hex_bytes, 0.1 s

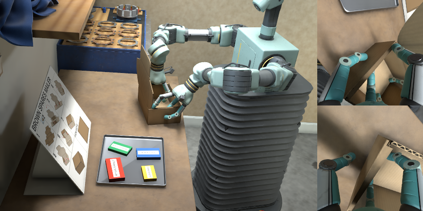R 52 918 1591, -1 100 5, 13 5 -99, 79, tips 0 -47 147, 42 26 147, -40 23 147. L 97 886 1397, -61 78 -16, -75 -63 -19, 43, tips 0 64 147, 13 -8 147, -8 -1 145. Base. Camera 1787, 4 52 85, 100 -8 0

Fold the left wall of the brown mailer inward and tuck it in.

8008008008008008006788008008008008008008008008007F682C7D2800800800B5980080D7F38007F380D7DA80D80D800800800
